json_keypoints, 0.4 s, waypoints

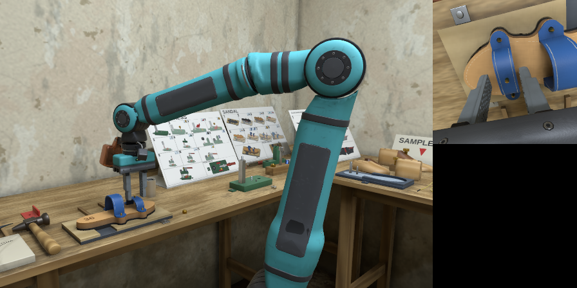R 471 27 74, 0 0 -100, 35 94 0, 36. Camera -189 782 386, 46 -87 -17, -89 -46 0
{"arm": {"points": [470.8, 26.8, 194.4, 460.8, 0.7, 74.4, 480.6, 53.1, 74.4]}}

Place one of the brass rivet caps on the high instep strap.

{"arm": {"points": [409.4, -25.2, 238.0, 400.0, -49.4, 118.0, 418.4, -0.8, 118.0]}}
